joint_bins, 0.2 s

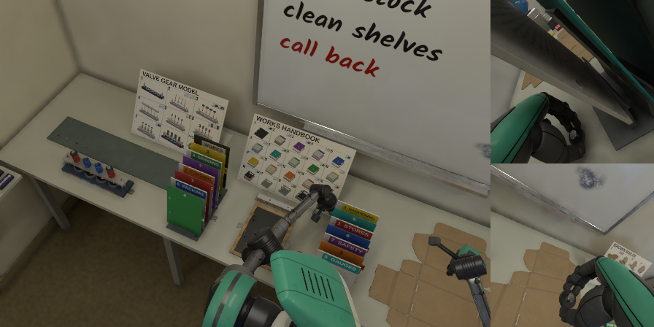R joints 79 76 -36 122 70 -101 54, 467 -337 338, 0 1 -100, 94 -34 0, 21, tips 15 26 125, 25 62 126, 6 62 125, -10 43 56, -22 42 51. L joints 71 1 -40 32 76 -74 -78, 628 0 17, 0 -8 -100, -1 100 -8, 23, tips 15 -25 125, 24 -63 126, 6 -64 126, -10 -40 66, -21 -39 59. Torso joints 198. Base. Camera -307 21 1576, 55 23 -80, 43 -90 3

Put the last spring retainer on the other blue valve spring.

128 128 128 128 128 128 128 18 128 128 128 128 128 128 128 128 128 128 128 128 128 128 128 128 128 128 128 128 128 128 18 129 125 128 128 129 127 128 129 128 128 128 127 129 128 126 128 128 128 128
